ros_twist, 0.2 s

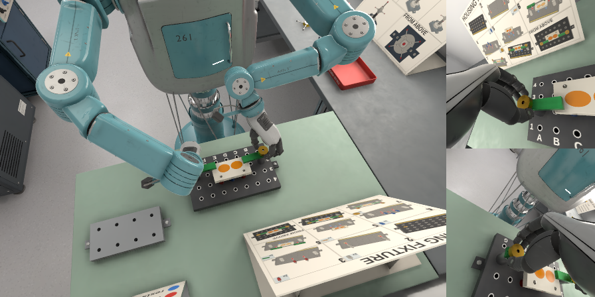R 454 -109 91, 0 0 -100, -96 28 0, 25, tips 15 26 125, 24 67 125, 6 67 125. L 454 101 90, 0 0 -100, -82 -58 0, 25, tips 15 -26 125, 24 -65 126, 6 -67 125. Base. Camera 777 -79 719, -50 9 -86, 26 97 -4

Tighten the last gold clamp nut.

right_twist: {linear: {x: 0.001, y: -0.001, z: -0.002}, angular: {x: 0.00, y: 0.00, z: -0.05}}
right_gripper: {position: 0.023}
right_thumb: {thumb_x: 0.000, thumb_y: -0.018, thumb_z: 0.000}
right_index: {index_x: 0.000, index_y: -0.013, index_z: 0.000}
right_middle: {middle_x: -0.004, middle_y: 0.002, middle_z: 0.000}
left_twist: {linear: {x: -0.001, y: -0.002, z: 0.001}, angular: {x: 0.00, y: 0.00, z: -0.04}}
left_gripper: {position: 0.022}
left_thumb: {thumb_x: 0.000, thumb_y: 0.017, thumb_z: -0.005}
left_index: {index_x: -0.005, index_y: -0.005, index_z: 0.001}
left_middle: {middle_x: 0.000, middle_y: 0.013, middle_z: 0.005}
cmd_vel: {linear: {x: 0.000, y: 0.000}, angular: {z: 0.00}}
